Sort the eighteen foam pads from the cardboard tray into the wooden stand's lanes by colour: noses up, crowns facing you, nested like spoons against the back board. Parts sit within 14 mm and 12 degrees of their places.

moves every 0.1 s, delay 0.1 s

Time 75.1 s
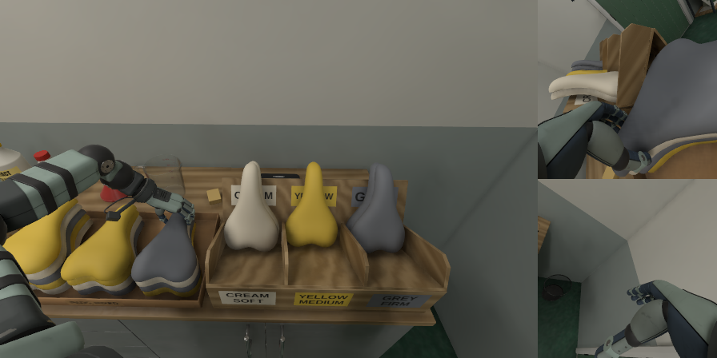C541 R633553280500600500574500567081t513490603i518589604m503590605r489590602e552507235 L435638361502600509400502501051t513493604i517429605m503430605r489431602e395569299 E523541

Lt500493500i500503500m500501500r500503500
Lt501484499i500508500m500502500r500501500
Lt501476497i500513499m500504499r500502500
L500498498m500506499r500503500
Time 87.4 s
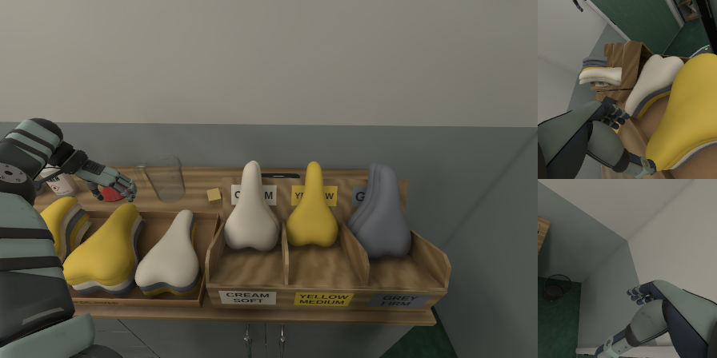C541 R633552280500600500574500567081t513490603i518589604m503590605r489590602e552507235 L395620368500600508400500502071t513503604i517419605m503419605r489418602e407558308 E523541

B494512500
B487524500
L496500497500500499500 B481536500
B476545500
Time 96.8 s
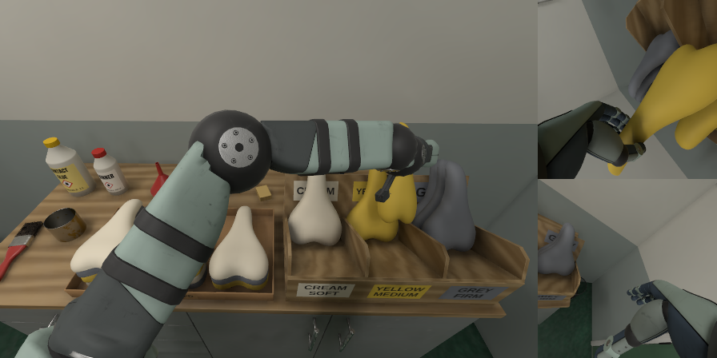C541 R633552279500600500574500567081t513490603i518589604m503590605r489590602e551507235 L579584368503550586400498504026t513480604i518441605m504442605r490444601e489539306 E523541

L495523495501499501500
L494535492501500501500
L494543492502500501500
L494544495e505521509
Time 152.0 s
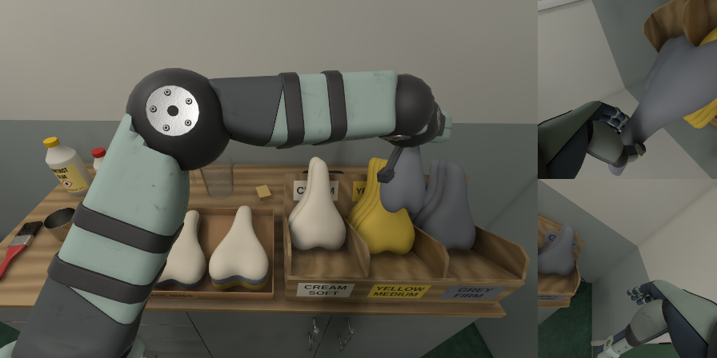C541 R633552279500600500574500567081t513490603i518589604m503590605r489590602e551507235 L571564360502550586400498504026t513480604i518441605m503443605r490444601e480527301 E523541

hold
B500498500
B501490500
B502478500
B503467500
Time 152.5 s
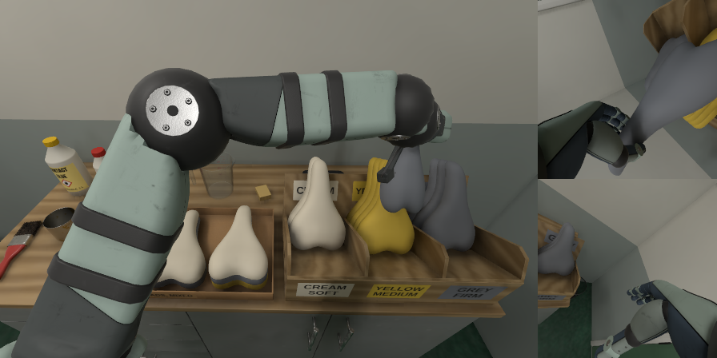C541 R633552279500600500574500567081t513490603i518589604m503590605r489590602e554507234 L572564360503550586400499504026t513480604i518441605m503443604r490444601e483527300 E523541

B504457500
B505450500
B505445500
B505444500
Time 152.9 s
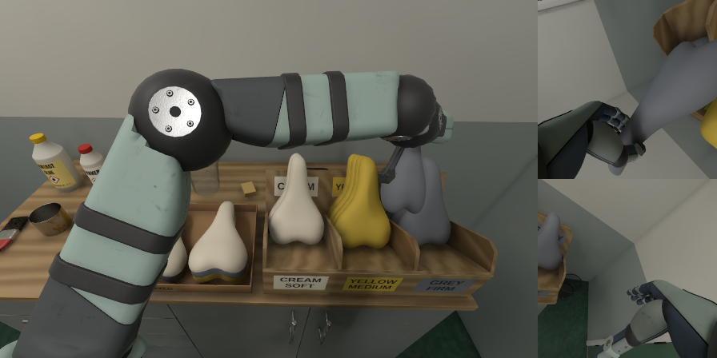C541 R633552279500600500574500567081t513490603i518589604m503590605r489590602e552507235 L572564360503550586400498504026t513480604i518441605m503443604r490444601e481528301 E523541

B505445500
B504450500
Lt499481495i500511498m500508498r500502500 B504458500
B503467500
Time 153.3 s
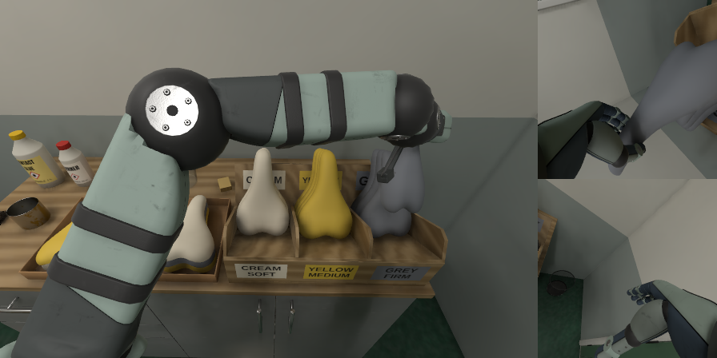C541 R632553280500600500574500567081t513490603i518589604m503590605r489590602e552507235 L571564360502550586400498504026t513480604i518441605m503443604r490444601e480527301 E523541

B502477500
B501489500
Lt501481495r500503499
hold
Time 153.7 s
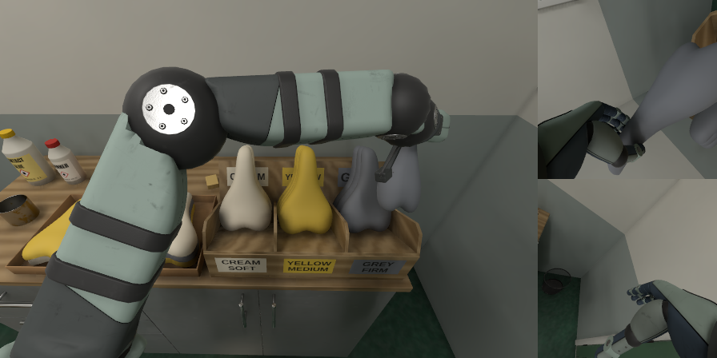C541 R632553280499600500574500568081t513490603i518589604m503590605r489590602e548507235 L570564360502550586400498504025t512480604i518442605m503443605r490444602e477527302 E523541

hold
hold
hold
hold
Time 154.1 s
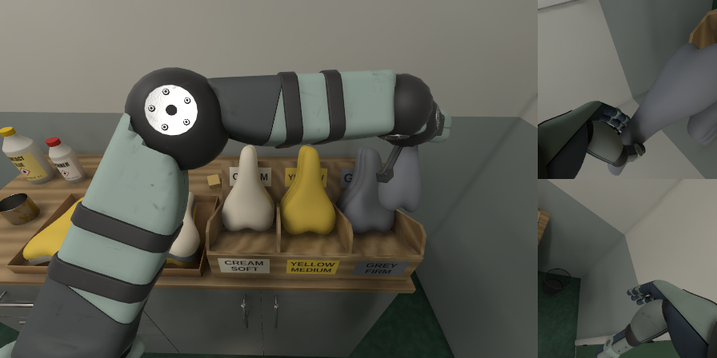C541 R633552279500600500574500567081t513490603i518589604m503590605r489590602e552507235 L571564360502550586400499504025t512480604i518442605m503444605r489445601e480527301 E523541

hold
hold
hold
L498508501
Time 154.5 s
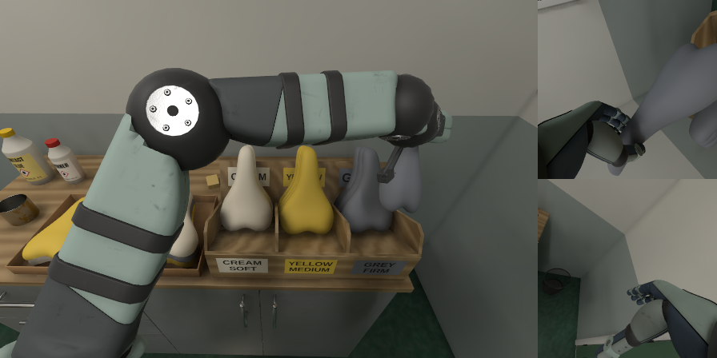C541 R633552279500600500574500567081t513490603i518589604m503590605r489590602e551507235 L571564360502550586400498504025t512480604i518442605m503444605r489445601e479527302 E523541

L500520503
R500500499 L500534506501500500500
L500543508
L499549510501500500500
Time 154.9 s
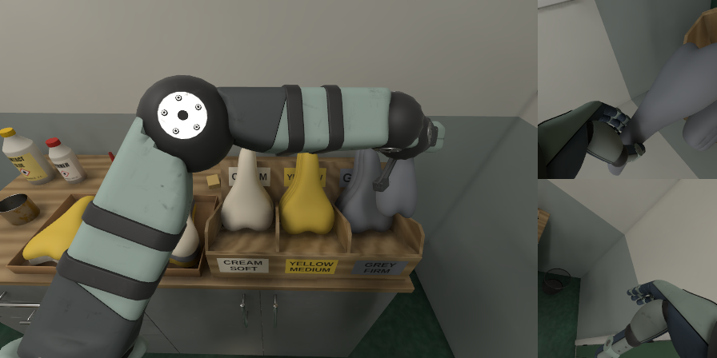C541 R633552279500600500574500567081t513490603i518589604m503590605r489590602e551507235 L571572362502550587400498504025t512480604i518443605m503444605r489445601e480530304 E523541

L499551510502500500500e509526516
L498550511t502481494r500502500e509528516
L499546511501499500500e509529514
L499535513
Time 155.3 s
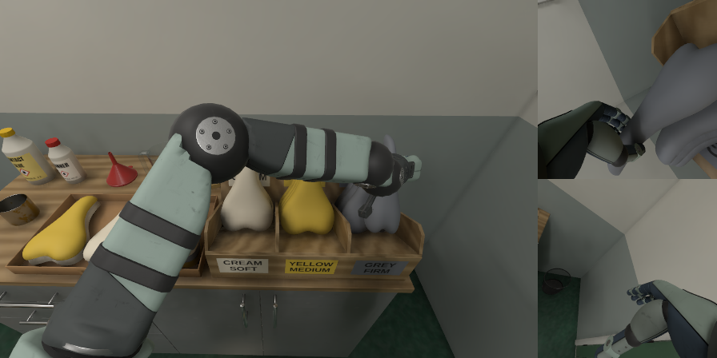C541 R633552279500600500574500567081t513490603i518589604m503590605r489590602e551507235 L572594366502548588400498503025t512480604i518443605m503444605r489445602e483540310 E523541

L499524514
L498513513
L498508509t500486496i500508498m501505498
L498505504t500495499i500503499m500502499r500501500
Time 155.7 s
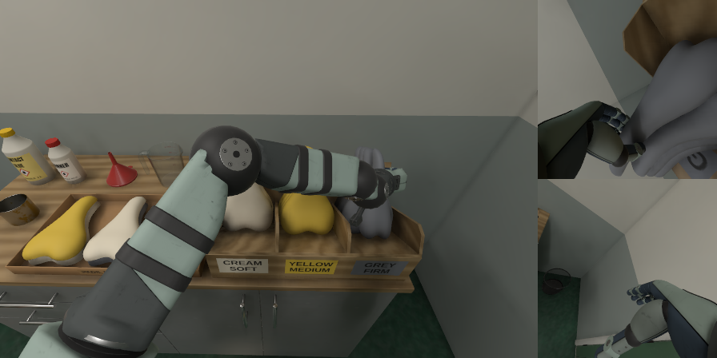C541 R633552279500600500574500567081t513490603i518589604m503590605r489590602e551507235 L572606373501547588400498502024t513480604i518442605m503444605r489445602e486549314 E523541

Lt500501500i500499500m500499500r500499500
hold
Li500499500m500499500r500498500
Lt500499500i500499500m500499500r500498500
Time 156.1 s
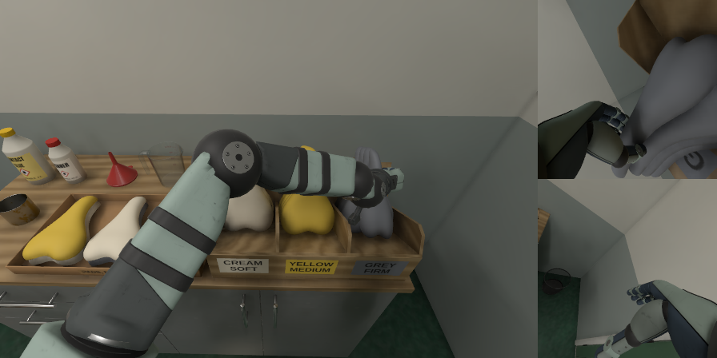C541 R633552279500600500574500567081t513490603i518589604m503590605r489590602e551507235 L572607374501548588400498502028t513483604i518441605m503443605r489445602e486549314 E523541

Lt500501500i500498500m500497500r500496500
L499499499t500505500i500494500m500492500r500491500
Lt500510500i500489500m500489500r500488500
Lt500512500i500488500m500488500r500487500
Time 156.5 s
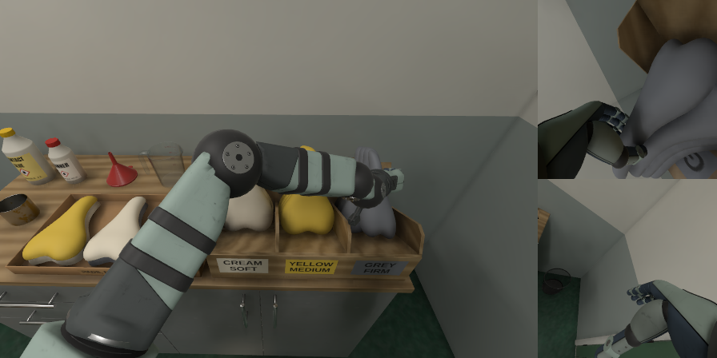C541 R633552279500600500574500567081t513490603i518589604m503590605r489590602e551507235 L572608373501548588400498503034t513485604i518437605m503439605r489440602e486549314 E523541

Lt500511500i500489500m500488500r500487500
Lt500508500i500493500m500491500r500490500
Lt500504500
hold
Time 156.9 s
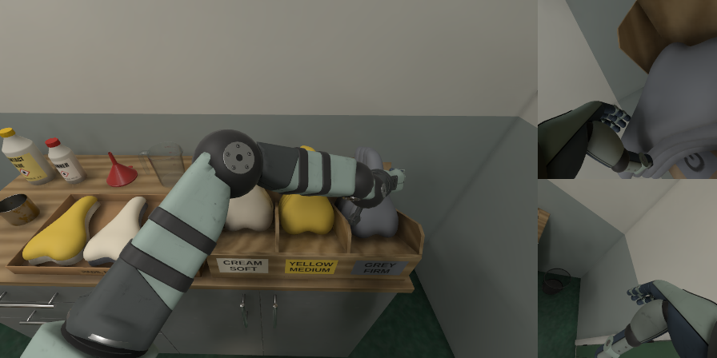C541 R633552279500600500574500567081t513490603i518589604m503590605r489590602e551507235 L572607374501548588400498503062t513498604i518423606m503424605r489423602e486549314 E523541

hold
hold
L498492493t500503500i500497500m501497500r500497500
L497485486m501496500
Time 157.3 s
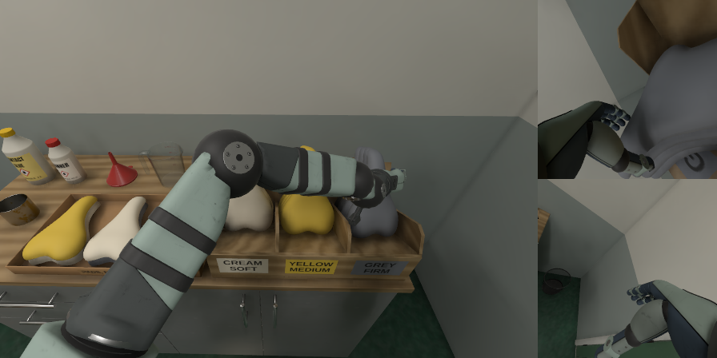C541 R633552279500600500574500567081t513490603i518589604m503590605r489590602e551507235 L572607373501548588400498503064t513499604i518422606m503422605r489422602e486549313 E523541

L490479479499500500500t500503500i500497500
L481478475496500500500
L464485480492500500500e465480504
L449495488489500500500e451485509
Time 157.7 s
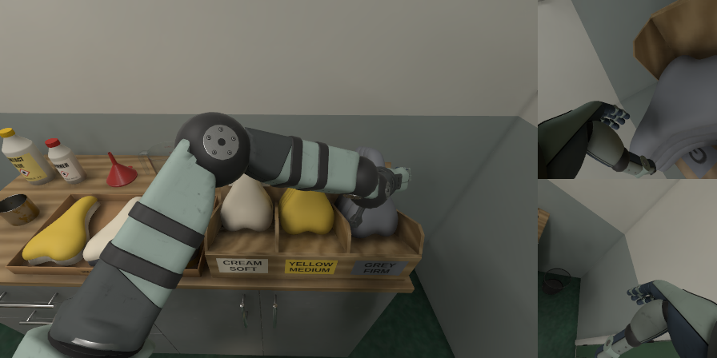C541 R633552279500600500574500567081t513490603i518589604m503590605r489590602e551507235 L567599364502551586400498503071t513502604i518419606m504419605r489419602e476539313 E523541

L441500495488500500500e445490509
L441501497488499500500e444494506
L442502498488499500500
L443502498489500500500
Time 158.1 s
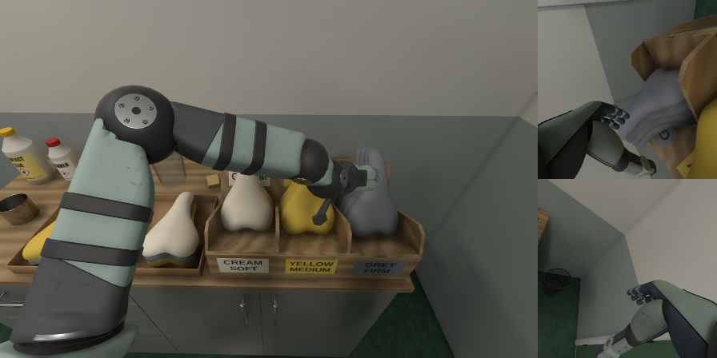C541 R633552279500600500574500568081t513490603i518589604m503590605r489590602e552507234 L543600361501565576400499503071t513503604i518419606m504419605r489419602e453536315 E523541

L443502499490500501500
L442502501490500501500
L442503503490499500500e446514492
L443504504490499500500e449518490
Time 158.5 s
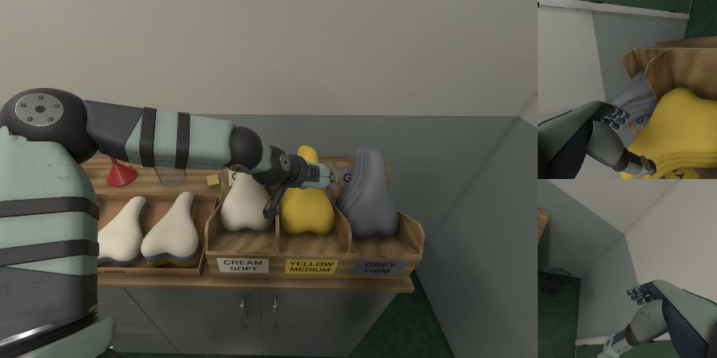C541 R633552279500600500574500567081t513490603i518589604m503590605r489590602e551507235 L519601362501576566400499503071t513503604i518419606m504419605r489419602e428539312 E523541

L443505505491500500500
L443505505491500501500
L444505506491499501500
L444506507491499501500
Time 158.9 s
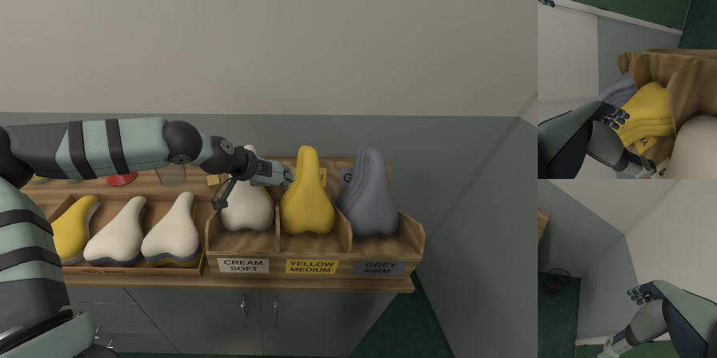C541 R633552279500600500574500568081t513490603i518589604m503590605r489590602e552507235 L495604363501584554400499503071t513503604i518419606m504419605r489419602e409547305 E523541

L445507508491499500500
L445508509491500500500
L445510510491500501500
L446511510490499501500
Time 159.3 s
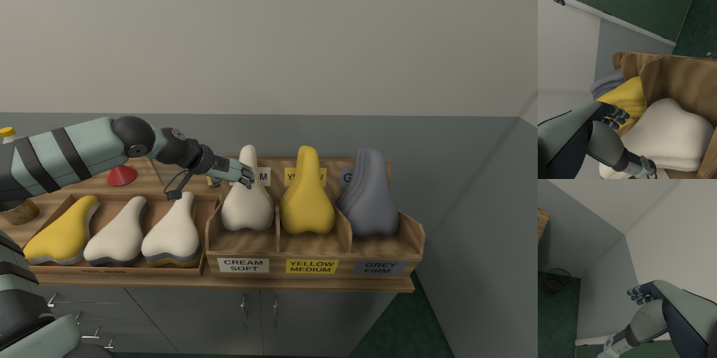C541 R633552280500600500574500567081t513490603i518589604m503590605r489590602e552507235 L474607366501590544400500502071t513503604i518419606m504419605r489419602e400553300 E523541

L447513511490499501500
L449516513490500501500e502505505
L451520515490500501500
L454524516489499501500
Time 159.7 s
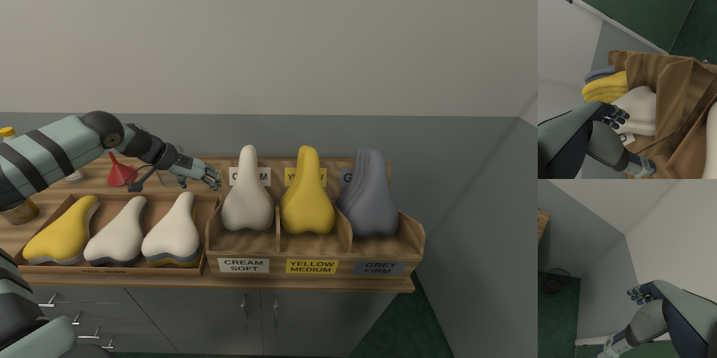C541 R633552280500600500574500567081t513490603i518589604m503590605r489590602e552507235 L448614372501596529400500502071t513503604i518419606m504419605r489419602e399557300 E523541

L459529518488499501500
L467533519488500500500
L480530517491500500500
L491523512494499501500
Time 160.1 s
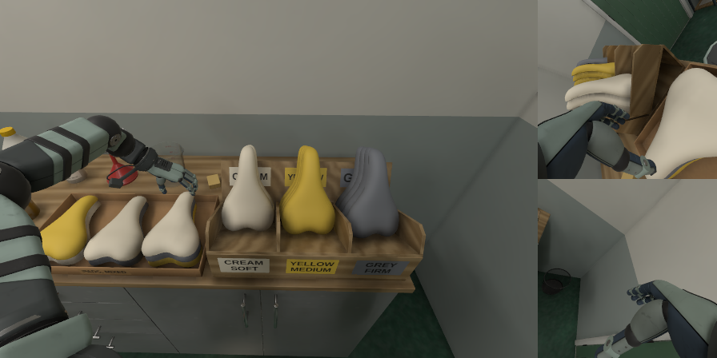C541 R633552280500600500574500567081t513490603i518589604m503590605r489590602e552507235 L433626379501599513400500502071t513503604i518419606m504419605r489419602e408558309 E523541

L498512505497499501500
L500503499
hold
hold
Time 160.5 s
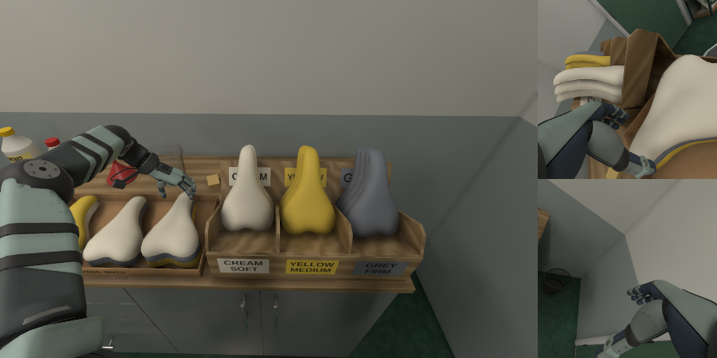C541 R633552279500600500574500567081t513490603i518589604m503590605r489590602e552507234 L430632382500600507400500501071t513503604i518419606m504419605r489419602e414562314 E523541

hold
hold
L502499499
L503499499
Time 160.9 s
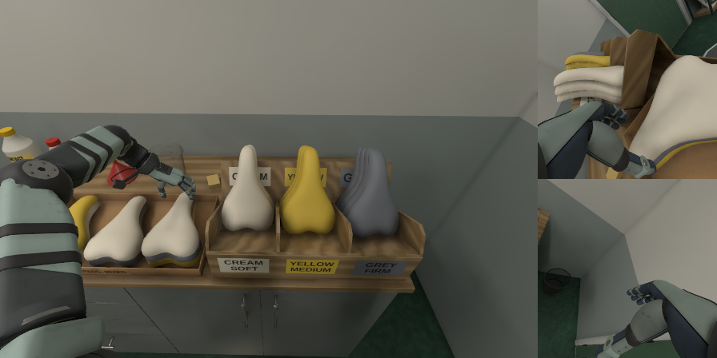C541 R633552279500600500574500567081t513490603i518589604m503590605r489590602e552507234 L430632382500600507400500501071t513503604i518419606m504419605r489419602e414562315 E523541

L502498498
hold
hold
hold
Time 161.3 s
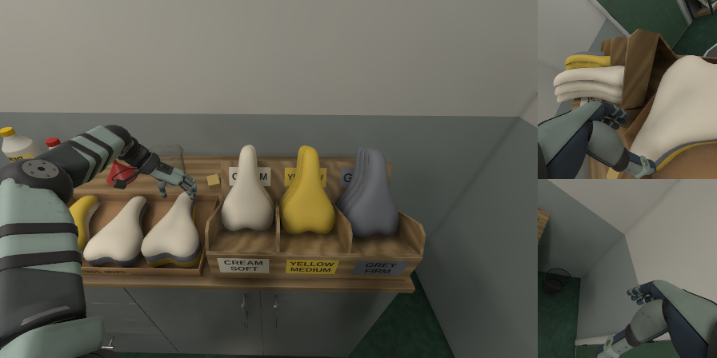C541 R633552279500600500574500567081t513490603i518589604m503590605r489590602e552507235 L431632382500600508400500501071t513503604i518419606m504419605r489419602e414562315 E523541

L501506499500500499500
L501513498
L500519498501500499500
L500521498502501498500t500498500i500501500m500502500r500502500
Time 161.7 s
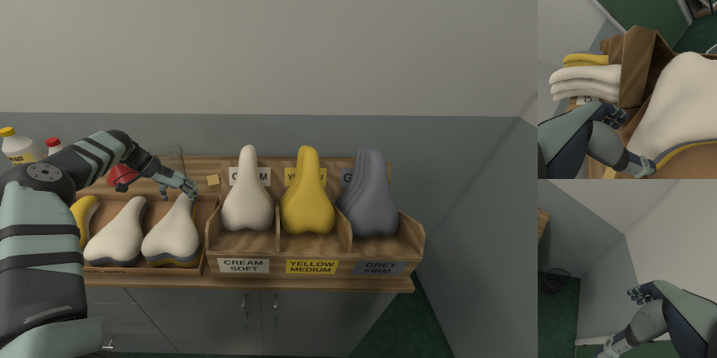C541 R633552279500600500574500567081t513490603i518589604m503590605r489590602e552507235 L431636382501600507400501501071t513503604i518419606m504419605r489419602e414564315 E523541

L500518497i500502500m500501500r500503500
L500511498t500493501i500503500m500502500
L500505498t500498500i500500499
Lt500498500i500499500
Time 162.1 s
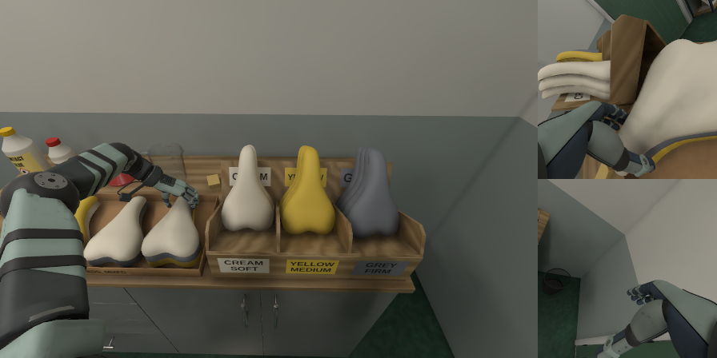C541 R633552279500600500574500567081t513490603i518589604m503590605r489590602e552507234 L431643382502600509400502502066t513499605i518421606m504420605r489422602e413569315 E523541

Lt500491500i500504500m500503500
Lt500501500i500502500m500502500
hold
hold
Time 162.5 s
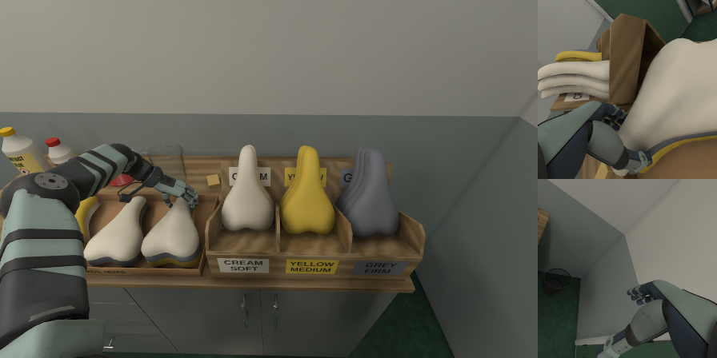C541 R633552279500600500574500567081t513490603i518589604m503590605r489590602e552507235 L431643382502600509400502502060t513495605i518423605m504422605r489422602e413569315 E523541

hold
L501498498
hold
hold
hold
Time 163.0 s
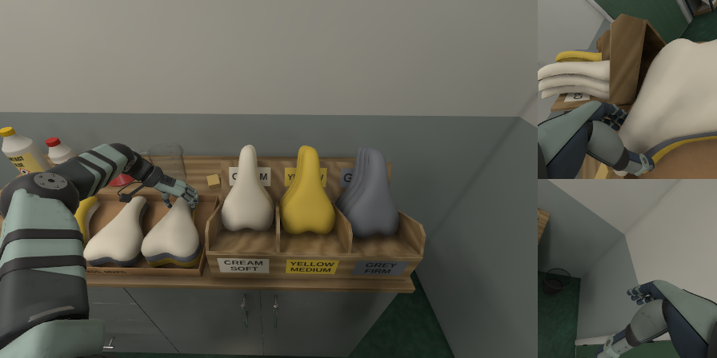C541 R633552279500600500574500567081t513490603i518589604m503590605r489590602e552507235 L431643381502600509400502502064t513499605i518423605m504422605r489422602e413569315 E523541

Lt500498500i500504500m500504500r500504500
Lt500496500i500506500m500505500r500505500
Li500506500m500505500r500505500
Lt500496500i500506500m500505500r500505500
Lt500496500i500501500m500505500r500505500
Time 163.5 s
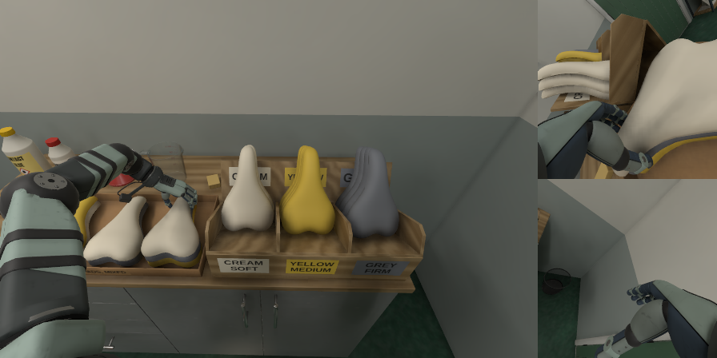C541 R633552279500600500574500567081t513490603i518589604m503590605r489590602e552507234 L431643381502600509400502502056t513496605i518428605m504427605r489427602e413569315 E523541

Lt500496500m500505500r500505500
Lt500496500i500499500m499505500r500505500
Lt500497500i500503500m500501500r500504500
Lt500489499i500508500m500503499r500503500
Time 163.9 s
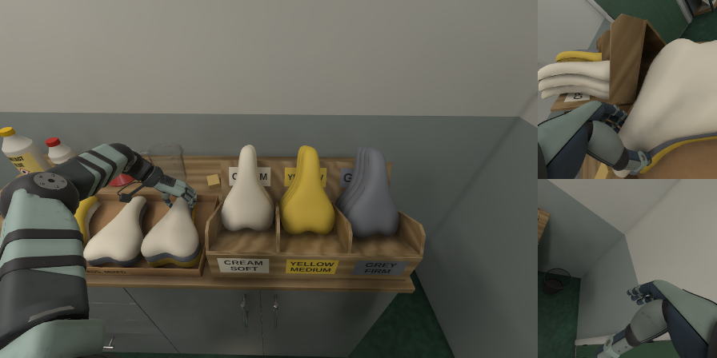C541 R633552279500600500574500567081t513490603i518589604m503590605r489590602e552507235 L431643381502600509400502502051t513493605i518429605m503431605r489434602e413569315 E523541

Lt501481498i500512499m500505499
L500495498t501478497i500512499m500506499r500503500
L500488498t501478497i500514499m500508499
L501477498m500509499r500504499
L501466498t501478496
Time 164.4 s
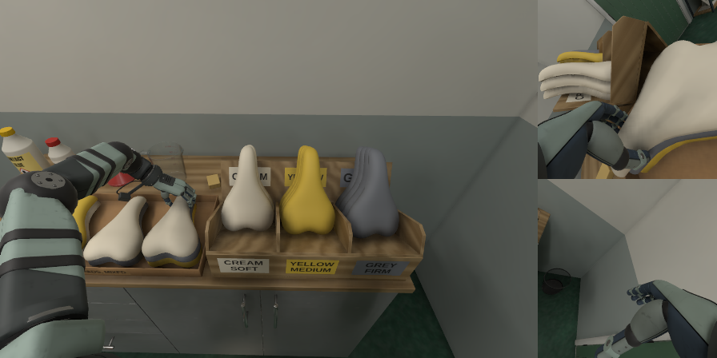C541 R633552279500600500574500567081t513490603i518589604m503590605r489590602e552507234 L431641381502600509400502502046t513490605i518431605m503432605r489434602e412568315 E523541

L502456498502500500500m500507499
L503450497506500500500
L505447496509500500500
L509447495511500500500e489480483
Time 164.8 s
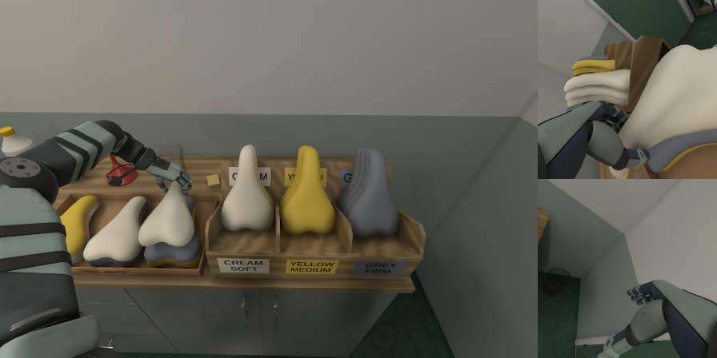C541 R633552279500600500574500567081t513490603i518589604m503590605r489590602e552507234 L431624381502599513400502502044t513489604i518433606m503434605r489436601e410558311 E523541

L514447495512500500500e488483482
L518449495514501500500
L523452495515501501500
L527454495516500500500t501482497r500503500
